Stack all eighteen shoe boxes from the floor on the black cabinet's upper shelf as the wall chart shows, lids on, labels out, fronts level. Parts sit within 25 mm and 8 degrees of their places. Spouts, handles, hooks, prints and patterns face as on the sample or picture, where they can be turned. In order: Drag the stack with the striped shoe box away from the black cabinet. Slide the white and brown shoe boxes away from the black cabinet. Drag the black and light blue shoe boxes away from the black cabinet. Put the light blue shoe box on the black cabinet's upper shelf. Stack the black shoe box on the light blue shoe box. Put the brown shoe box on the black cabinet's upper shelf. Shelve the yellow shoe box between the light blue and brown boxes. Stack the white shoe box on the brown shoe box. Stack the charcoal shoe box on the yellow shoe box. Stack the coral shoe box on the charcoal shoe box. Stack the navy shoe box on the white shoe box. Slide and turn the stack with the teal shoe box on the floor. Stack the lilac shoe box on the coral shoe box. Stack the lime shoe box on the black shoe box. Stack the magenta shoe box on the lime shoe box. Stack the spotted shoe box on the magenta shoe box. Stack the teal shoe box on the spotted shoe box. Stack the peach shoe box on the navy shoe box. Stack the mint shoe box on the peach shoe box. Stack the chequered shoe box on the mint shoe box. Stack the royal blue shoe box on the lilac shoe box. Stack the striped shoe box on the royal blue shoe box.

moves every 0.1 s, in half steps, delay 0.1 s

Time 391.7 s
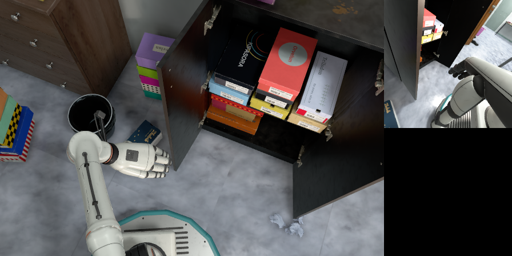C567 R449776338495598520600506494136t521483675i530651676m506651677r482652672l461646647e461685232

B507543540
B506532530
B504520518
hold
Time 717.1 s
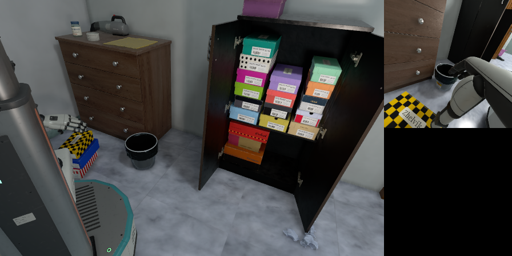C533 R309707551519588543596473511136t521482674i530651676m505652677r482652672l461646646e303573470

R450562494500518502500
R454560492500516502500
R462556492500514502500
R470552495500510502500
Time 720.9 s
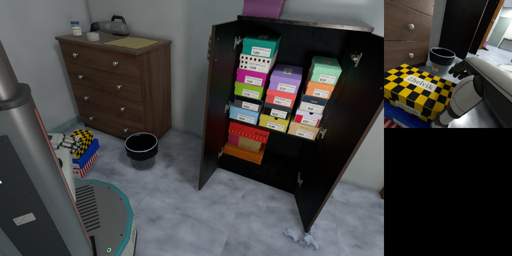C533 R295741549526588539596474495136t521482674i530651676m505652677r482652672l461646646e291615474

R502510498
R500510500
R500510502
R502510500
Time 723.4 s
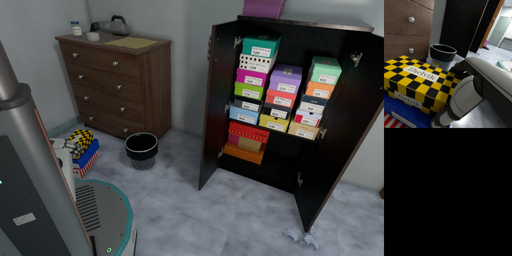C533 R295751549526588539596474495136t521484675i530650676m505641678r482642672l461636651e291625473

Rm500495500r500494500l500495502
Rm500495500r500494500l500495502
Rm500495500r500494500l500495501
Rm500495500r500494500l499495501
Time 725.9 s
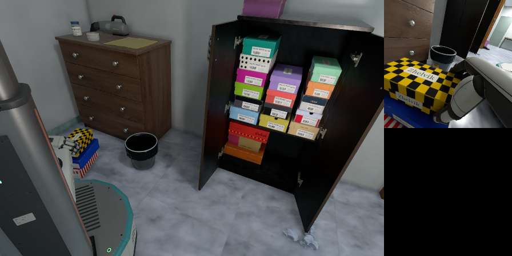C533 R295746548526588539596474495121t520496677i531645678m505633678r482633673l461636651e291619474

Rr500499500
R500494500
R500490500
R500482500
R500472500t502541500r500501500
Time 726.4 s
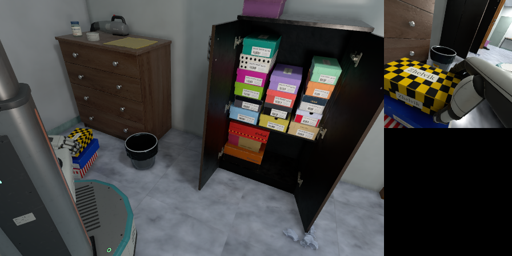C533 R295745549526588539596474495121t520496677i530645677m505633678r482633672l461636651e291618474

R502456500
R504444496r500499500
R509436488
R513428481
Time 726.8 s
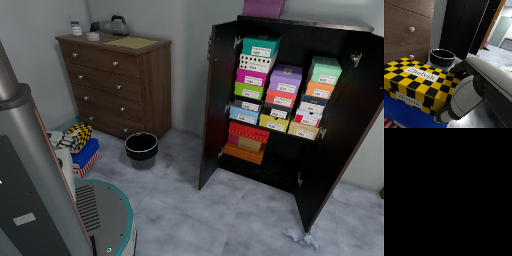C533 R296735548525588540597475496121t521496677i530645677m505633678r482634672l461636651e291609474

R521418473r500501500
R528414463500500498500
R530410459
R532408457500500498500t503541500i498481504r500498500
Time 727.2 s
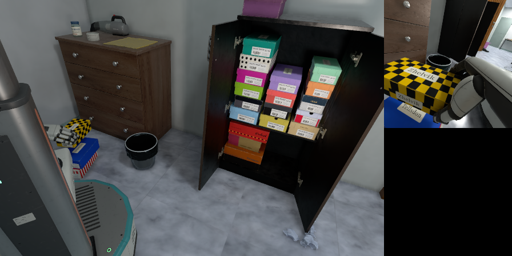C533 R300717541525588540597475497121t521496677i530645677m505633678r482634672l461636651e293589470

R536404456500500500500
R536404456500500500500
R536404456500500498500m502480498r500502500
R536404456500500496500
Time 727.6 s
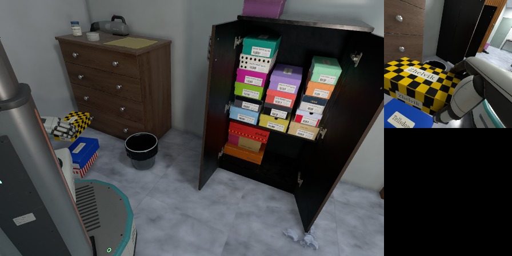C533 R307697532523589540597476498121t521496677i530645677m505633678r482633672l461636651e300567462

R534406458t502541500r500501500
R536402458500500498500r501496501
R536406458
R536404458500500498500
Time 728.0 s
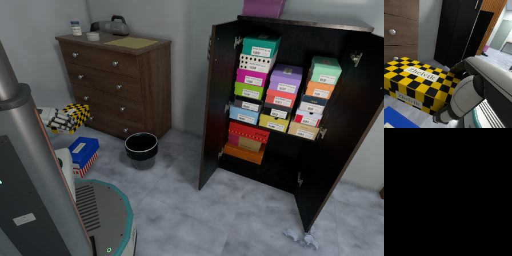C533 R315676522523588541597475499121t521496677i530645677m505633678r482633673l461636651e310548451

R536406460500498498500
R538404460
R538404458
R538406458500500498500
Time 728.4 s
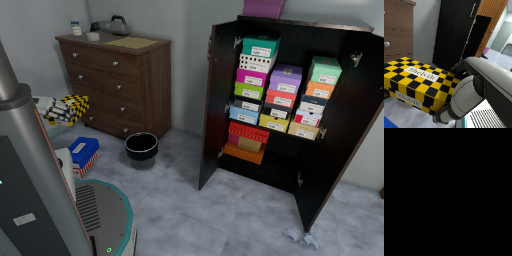C533 R323655513522589541597475501121t522496677i530645677m505633678r483632673l461636651e325534435

R538404460
R538404460502500498500
R536410462502500498500
R534414463
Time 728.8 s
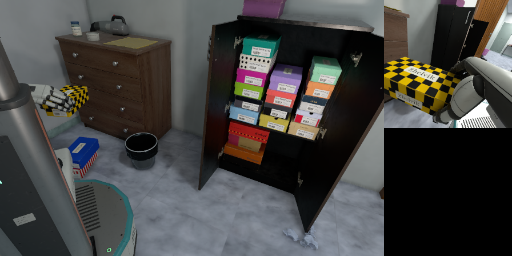C533 R331635504522588541597475502121t522496677i530645677m505633678r483632673l461636651e343527418

R527432471500500498500
R521448479
R515468487t501540500r499498500
hold
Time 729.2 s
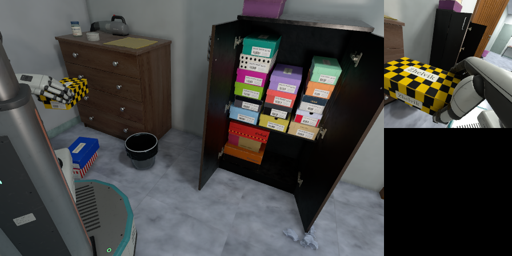C533 R337622498522588541597475503121t522496677i530645677m505633678r483632673l461636651e357526405

hold
Rr500501500
hold
Rt500540500r500499500
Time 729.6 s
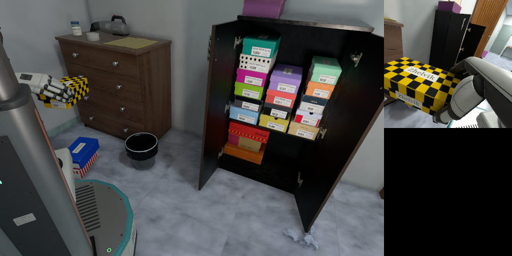C533 R337621497523588541597474503121t521496677i530645677m505633678r482633673l461636651e358526404

Ri498482504r501496500 B499499500
B497496495
Rr500501500 B491490487
B484482477
B478474468
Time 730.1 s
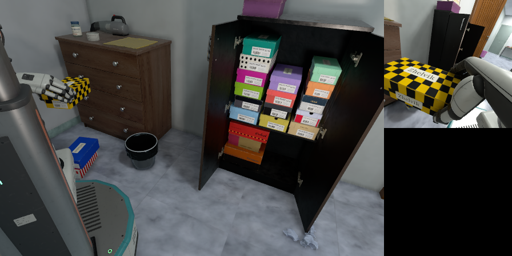C533 R341621497524588541596474501121t521496677i530645677m505633678r482632673l461636651e361526404

Rm502481499r500496500 B472467459
B467462452
Rt502540500r500499500 B462458445
Rm502480498r500503500 B458454439
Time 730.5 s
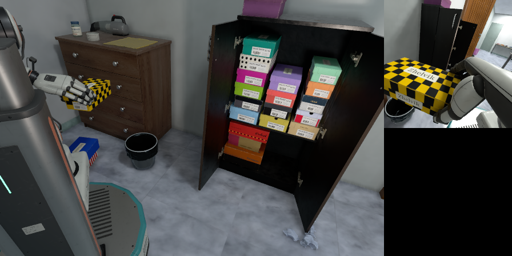C533 R370621494528588538596474489121t520496677i530645678m505633679r482632673l461636651e379526399

B456452437
Rm502481498r501497500 B455451435
B455451435
Rm502481499r500495500 B454451434
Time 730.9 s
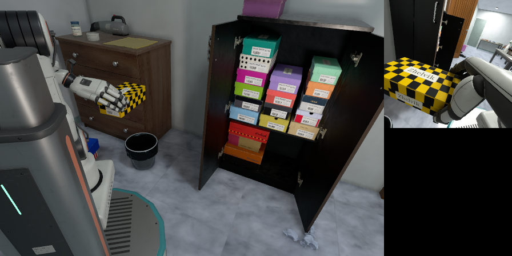C533 R416621482535588532592474472121t521496677i530645677m505633679r482634673l461636651e406526387

Rr500502500 B456452436
B459455441
B463459446
Rr500495500 B468463452
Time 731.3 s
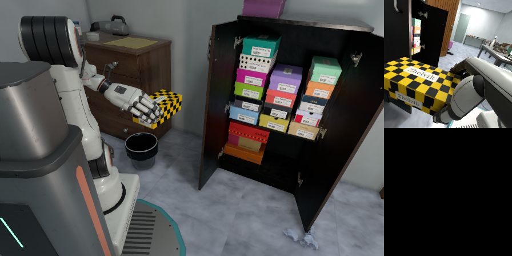C533 R458621462540588525585474455121t521496677i530645677m505633679r482634673l461636651e430526370

B473469460
Rm502480498r500499500 B479475468
Rr500504500 B485482477
B492490487
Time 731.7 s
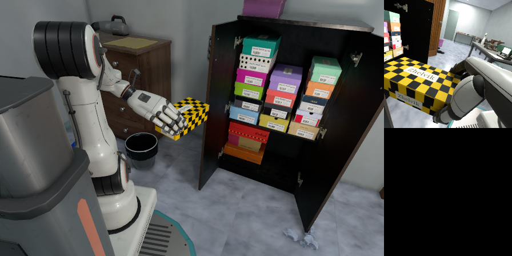C533 R484621443542588520579474444121t521496677i530645678m505632679r482632673l461636651e444526356

Rm501481498r500497500 B498496494
B506495492
Rm502481499r500495500 B514487482
Rr500503500 B522478471
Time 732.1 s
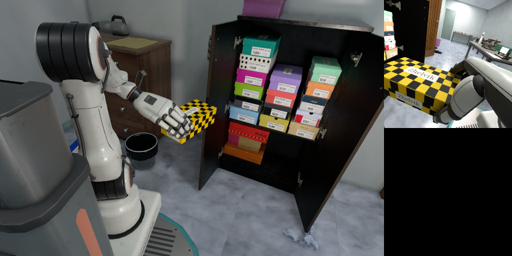C533 R489621440544588518577474442121t521496677i530645678m505632679r482633673l461636651e448526354

B529471461
Rr500501500 B535465452
Rr500495500 B539459444
B542456440
